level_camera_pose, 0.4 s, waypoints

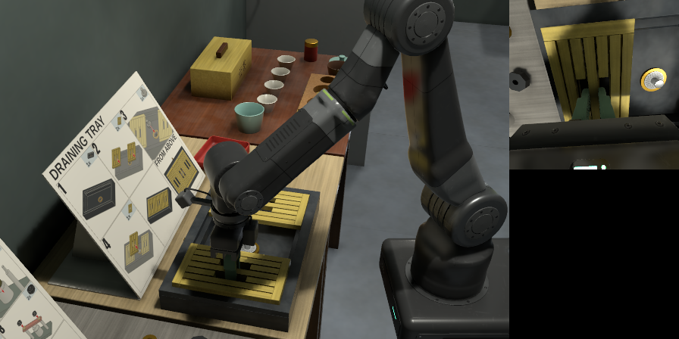R -38 801 862, 0 100 0, 23 0 97, 14. Camera 864, 0 56 83, 100 0 0
R490700465500600500523500597014

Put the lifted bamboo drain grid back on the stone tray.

R491697467500600500523500597000
